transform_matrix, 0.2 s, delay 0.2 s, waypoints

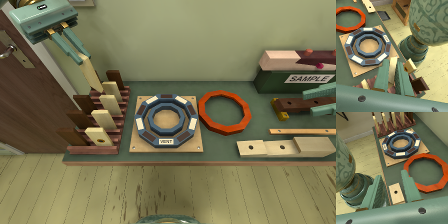R 354 -301 226, 11 83 -55, 99 -14 -1, 34. L 469 201 255, -45 -61 -66, -80 60 0, 12. Base. Head 0 54. Camera 152 0 472, 59 0 -81, 0 -100 0
right matrix: 0.082 0.990 0.111 0.354 0.546 -0.138 0.826 -0.301 0.834 -0.007 -0.552 0.226; gripper: 0.034
left matrix: -0.394 -0.802 -0.448 0.469 -0.525 0.597 -0.607 0.201 0.754 -0.005 -0.656 0.255; gripper: 0.012
base: 0.000 0.000 0.000
head: -0.002 0.943

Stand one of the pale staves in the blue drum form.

right matrix: 0.086 0.990 0.113 0.355 0.542 -0.142 0.829 -0.300 0.836 -0.009 -0.548 0.226
left matrix: -0.479 -0.687 -0.547 0.441 -0.442 0.727 -0.526 0.157 0.759 -0.010 -0.651 0.255; gripper: 0.000
head: -0.002 0.941
